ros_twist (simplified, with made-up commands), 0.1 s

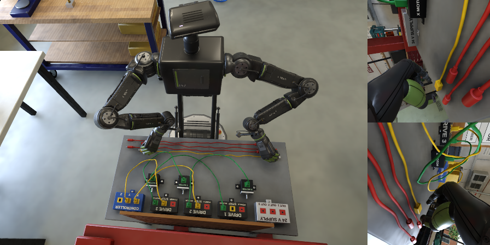R 344 -250 37, 1 -76 -65, 100 6 -7, 16, tips 15 25 124, 15 69 126, 7 44 74, -10 40 66, -21 39 60. L 349 427 33, -3 77 -64, -100 2 6, 16, tips 15 -25 124, 15 -69 126, 6 -43 74, -10 -40 66, -21 -39 60. Base. Camera 756 77 1137, -46 -10 -88, -8 99 -8

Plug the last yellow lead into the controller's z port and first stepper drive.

right_twist: {linear: {x: 0.004, y: -0.021, z: -0.047}, angular: {x: -0.01, y: 0.00, z: 0.27}}
right_gripper: {position: 0.015}
right_thumb: {thumb_x: 0.000, thumb_y: 0.000, thumb_z: 0.000}
right_index: {index_x: 0.000, index_y: 0.000, index_z: 0.000}
right_middle: {middle_x: 0.000, middle_y: 0.000, middle_z: 0.000}
right_ring: {ring_x: 0.000, ring_y: 0.000, ring_z: 0.000}
right_little: {little_x: 0.000, little_y: 0.000, little_z: 0.000}
left_twist: {linear: {x: 0.003, y: 0.008, z: -0.039}, angular: {x: 0.00, y: 0.00, z: 0.00}}
left_gripper: {position: 0.016}
left_thumb: {thumb_x: 0.000, thumb_y: 0.000, thumb_z: 0.000}
left_index: {index_x: 0.000, index_y: 0.000, index_z: 0.000}
left_middle: {middle_x: 0.000, middle_y: 0.000, middle_z: 0.000}
left_ring: {ring_x: 0.000, ring_y: 0.000, ring_z: 0.000}
left_little: {little_x: 0.000, little_y: 0.000, little_z: 0.000}
cmd_vel: {linear: {x: 0.000, y: 0.000}, angular: {z: 0.00}}
